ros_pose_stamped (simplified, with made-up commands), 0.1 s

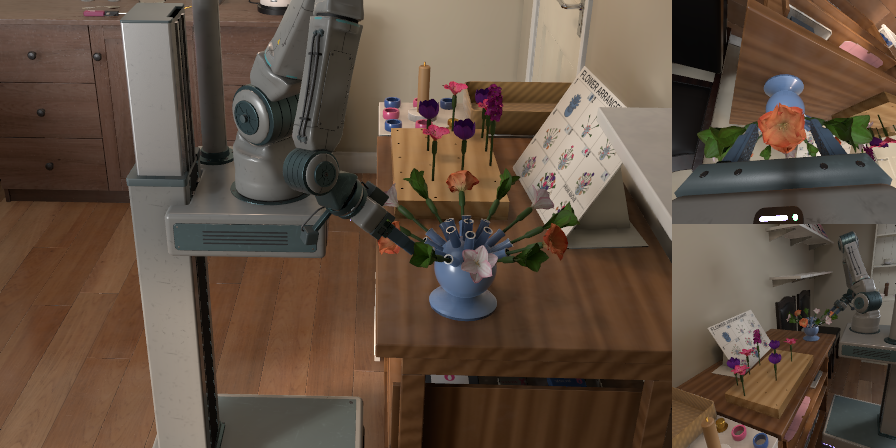R 298 -236 177, 63 35 -69, -49 87 -1, 75. Base. Camera 241 -1600 889, -3 89 -45, 100 4 0
pose: {position: {x: 0.2980, y: -0.2359, z: 0.1772}, orientation: {x: -0.235, y: 0.889, z: 0.096, w: 0.382}}
gripper: {position: 0.0748}
base: {forward: 0.0000, left: 0.0000, turn_left: 0.000}

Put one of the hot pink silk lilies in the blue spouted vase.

pose: {position: {x: 0.2852, y: -0.2428, z: 0.1901}, orientation: {x: -0.236, y: 0.889, z: 0.096, w: 0.382}}
